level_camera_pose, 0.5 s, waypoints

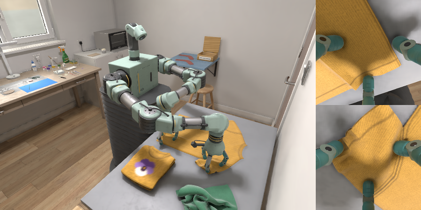R 237 687 627, 0 100 0, 57 0 82, 73, tips 0 -45 147, 39 22 146, -38 22 146. L 28 687 817, 0 100 0, -57 0 -82, 72, tips 0 43 147, 39 -22 146, -38 -22 146. Base. Camera 1483, -1 50 87, 100 2 0
R559672407500600500557500582073t500500500i500500500m500500500 L507672454500600500443500418072t500500500i500500500m500500500 B500500500

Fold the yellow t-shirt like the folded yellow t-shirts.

R559673407500600500557500582035t500517497i483490498m517490498 L507673454500600500443500418060t500496500i495503499m504502499
